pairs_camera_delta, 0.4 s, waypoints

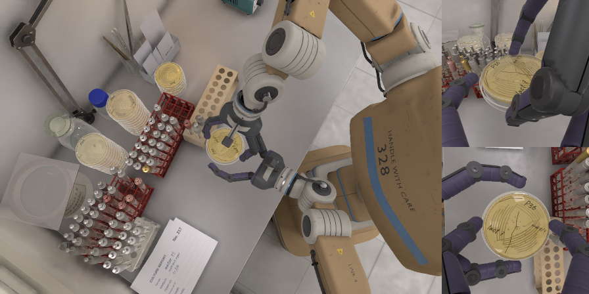R 13 -3 693, -26 49 83, -85 -53 5, 84, tips 0 -49 146, 0 51 147. L 14 2 703, -82 -46 35, 54 -82 18, 97, tips 0 58 146, 0 -56 147. Camera 905, -3 -23 -97

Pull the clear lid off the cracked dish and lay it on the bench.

R: position x=+0 y=+0 z=+0 grip=-15 thumb thumb_x=+0 thumb_y=+4 thumb_z=+0 index index_x=+0 index_y=-6 index_z=+0 | L: position x=+1 y=+0 z=+2 grip=-11 thumb thumb_x=+0 thumb_y=-6 thumb_z=+0 index index_x=+0 index_y=+9 index_z=+0
